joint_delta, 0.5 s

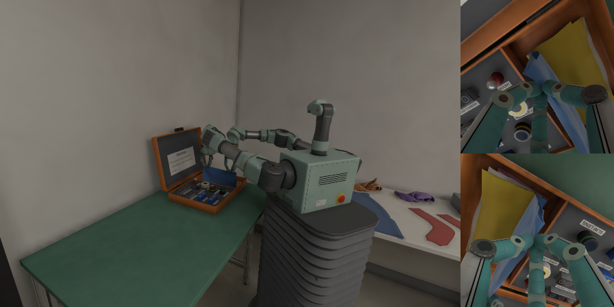R joints 102 -18 -95 50 -112 106 85, 524 181 144, 5 4 -100, -64 77 0, 0, tips 0 -14 145, 6 0 147, -4 1 147. L joints 107 26 -118 52 -100 97 -58, 665 294 139, 9 6 -99, 63 -77 1, 2, tips 0 16 144, 4 1 147, -6 1 147. Torso joints 329. Base. Camera -607 678 622, 88 -38 -28, -39 -92 4

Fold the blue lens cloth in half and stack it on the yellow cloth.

R510497505494506508501510t500511495i478490485m520490486 L507498496499499509489513t500490495i479509484m522508485 B500500500
